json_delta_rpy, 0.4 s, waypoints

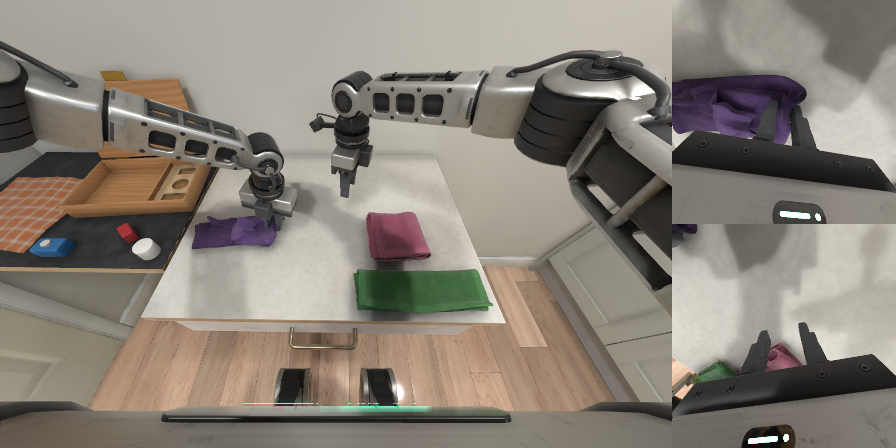R 529 -30 195, 0 1 -100, 94 -34 0, 40. L 464 158 126, 3 13 -99, -17 -98 -14, 20. Base. Head 0 52. Camera 115 0 572, 62 0 -79, 0 -100 0

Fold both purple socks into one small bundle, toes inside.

{"right": {"position": {"x": -0.4, "y": 0.6, "z": 0.0}, "rotation": {"roll": 0.0, "pitch": -0.2, "yaw": -0.3}}, "left": {"position": {"x": 2.0, "y": 8.0, "z": -4.0}, "rotation": {"roll": 0.3, "pitch": 0.4, "yaw": 0.0}, "grip": 0.05}, "base": {"forward": -0.3, "left": 0.2, "turn_left": 0.0}, "head": {"pan": -0.1, "tilt": -0.1}}
